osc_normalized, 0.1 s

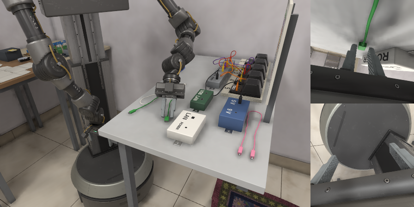R 130 -70 506, -20 6 -98, -76 -64 11, 110. L 528 114 820, 51 -49 -71, 69 73 -1, 24. Base. Camera 1084 -253 1239, -76 43 -48, 51 86 -4

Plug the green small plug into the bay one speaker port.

[0.000, 0.000, 0.000, 0.000, 0.000, 0.000, -1.00, 0.001, 0.001, 0.043, 0.000, 0.000, 0.000, 0.57, 0.000, 0.000, 0.000]
